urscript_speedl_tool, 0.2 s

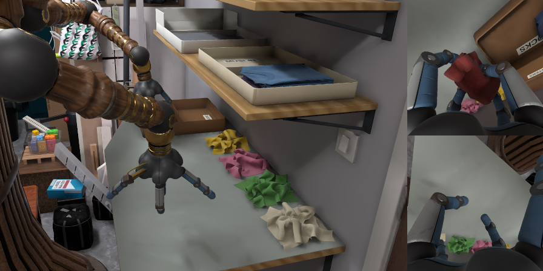R -105 625 934, -1 98 18, -5 -18 98, 50, tips 0 -35 179, 146 0 158, 0 35 179, -146 0 158. L -207 629 1601, 18 98 4, -36 3 93, 27, tips 0 23 179, 58 0 179, 0 -24 180, -58 0 179. Camera 1552, 1 41 91, 100 -3 0

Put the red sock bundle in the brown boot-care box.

speedl(in_tool([0.000, 0.002, 0.000, 0.00, 0.00, 0.00]), a=5) # right
rq_move(190) # right
set_thumb([0.000, 0.000, 0.000]) # right
set_index([0.000, 0.000, 0.000]) # right
set_middle([0.000, 0.000, 0.000]) # right
set_ring([0.000, 0.000, 0.000]) # right
speedl(in_tool([-0.059, 0.156, 0.005, 0.03, -0.07, 0.25]), a=5) # left
rq_move(222) # left
set_thumb([0.000, 0.000, 0.000]) # left
set_index([0.000, 0.000, 0.000]) # left
set_middle([0.000, 0.000, 0.000]) # left
set_ring([0.000, 0.000, 0.000]) # left
